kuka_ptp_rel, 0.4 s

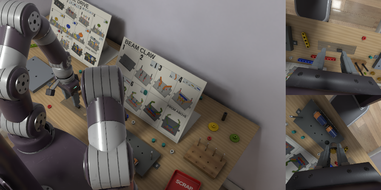R joints -47 8 43 99 0 30 -13, 288 54 139, 0 0 -100, -86 50 0, 22. L joints 26 4 37 121 0 18 -26, 290 300 132, -1 -1 -100, 0 100 -1, 45. Torso joints 645. Base. Camera -68 -377 1029, 49 40 -78, 64 -77 0

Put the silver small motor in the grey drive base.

R: PTP_REL {A1 1.45, A2 1.45, A3 -0.63, A4 -1.62, A5 0.07, A6 0.86, A7 -1.51}
R: GRIP(0.0)
L: PTP_REL {A1 -0.04, A2 0.28, A3 -0.03, A4 -0.29, A5 -0.03, A6 0.12, A7 0.07}
SET_base({forward 0.3, left 0.1, turn_left 0.00})
